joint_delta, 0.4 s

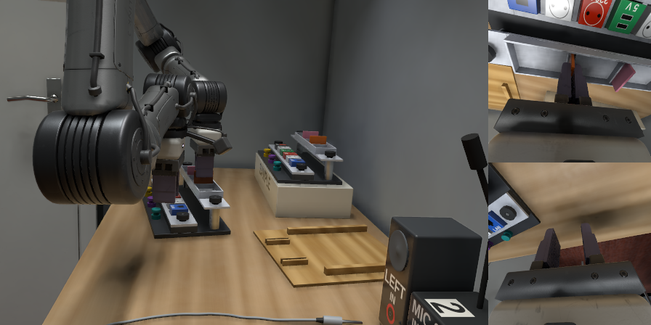R joints -7 23 -63 127 4 -103 85, 146 -59 125, 0 0 -100, -33 -95 0, 34. L joints 39 44 -94 119 38 -76 -100, 278 165 106, 0 0 -100, 5 100 0, 2. Torso joints 551. Camera -14 -864 362, 35 91 -21, 94 -34 6

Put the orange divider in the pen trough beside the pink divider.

L495496497487494510497498
